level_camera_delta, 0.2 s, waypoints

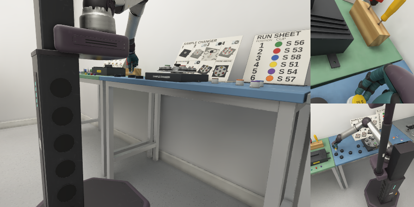R -191 -11 1399, 0 100 0, 13 0 99, 20, tips 16 29 123, 23 65 125, 5 64 125, -10 40 63, -21 39 56. Base. Camera 861, 1 17 98, 100 -3 0

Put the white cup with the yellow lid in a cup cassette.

R538466463500505500485t501523492i499487496m500488495r500500497l500501498 B500500500
